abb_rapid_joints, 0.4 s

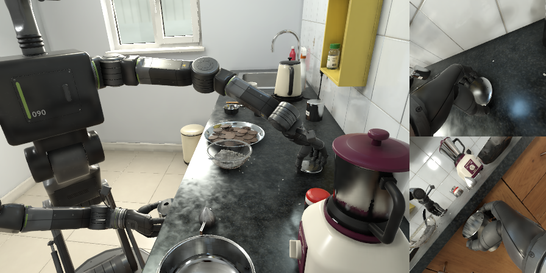R joints 44 6 -109 76 -71 -44 -146, 360 217 853, 4 100 -9, 100 -4 0, 68, tips 15 6 124, 21 88 125, 4 89 125, -12 89 121, -28 89 109. L joints 85 51 -114 40 -111 56 -99, 547 658 925, 1 2 -100, -26 -96 -2, 75, tips 15 0 124, 22 -90 125, 4 -90 126, -13 -82 122, -28 -84 109. Torso joints 369. Camera 980 -40 1410, -76 50 -42, 57 82 -6
T_ROB_R: MoveAbsJ [43.8,6.0,-109.2,75.9,-70.6,-44.2,-146.3], vmax, fine, tool0;
T_ROB_R: g_MoveTo 67.8;
T_ROB_R: Set_thumb [15.4,5.8,124.4];
T_ROB_R: Set_index [20.6,88.0,125.5];
T_ROB_R: Set_middle [4.1,89.1,125.0];
T_ROB_R: Set_ring [-12.3,89.4,121.5];
T_ROB_R: Set_little [-27.9,89.4,109.1];
T_ROB_L: MoveAbsJ [84.6,51.2,-114.1,40.3,-110.8,55.6,-99.4], vmax, fine, tool0;
T_ROB_L: g_MoveTo 74.7;
T_ROB_L: Set_thumb [14.8,0.2,124.2];
T_ROB_L: Set_index [21.7,-89.5,125.3];
T_ROB_L: Set_middle [4.1,-89.6,125.5];
T_ROB_L: Set_ring [-12.9,-82.0,121.5];
T_ROB_L: Set_little [-27.9,-83.8,108.9];
Set_torso [369.4];

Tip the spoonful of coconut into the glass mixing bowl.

T_ROB_R: MoveAbsJ [43.1,9.7,-109.5,81.9,-70.1,-45.8,-149.4], vmax, fine, tool0;
T_ROB_R: g_MoveTo 53.0;
T_ROB_R: Set_thumb [16.4,27.7,122.5];
T_ROB_R: Set_index [20.3,76.0,125.5];
T_ROB_R: Set_middle [4.3,83.0,124.2];
T_ROB_R: Set_ring [-12.1,85.5,121.5];
T_ROB_R: Set_little [-27.9,89.6,109.5];
T_ROB_L: MoveAbsJ [84.5,51.1,-114.1,40.1,-110.7,55.6,-99.5], vmax, fine, tool0;
T_ROB_L: g_MoveTo 87.1;
T_ROB_L: Set_thumb [14.8,7.7,124.2];
T_ROB_L: Set_index [21.7,-99.1,125.3];
T_ROB_L: Set_middle [4.0,-100.2,125.5];
T_ROB_L: Set_ring [-12.9,-96.6,121.5];
T_ROB_L: Set_little [-27.0,-93.7,107.9];
